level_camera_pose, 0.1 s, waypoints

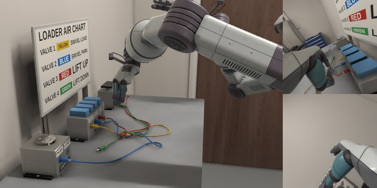R 102 38 1356, -83 -13 -55, -51 -24 83, 119, tips 21 -14 152, 30 130 154, 6 130 155. L -89 393 1115, -14 97 -20, 10 22 97, 6, tips 24 -39 133, 26 -77 135, 9 -54 93. Camera 488, 0 30 96, 100 0 0
R525510589417487445449476583119t500500500i500500500m500500500 L478598529486597480510522597006t500500500i500500500m500500500

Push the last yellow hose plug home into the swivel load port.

R525509589417487446449477583119 L484598524477597497500503600006i500501500
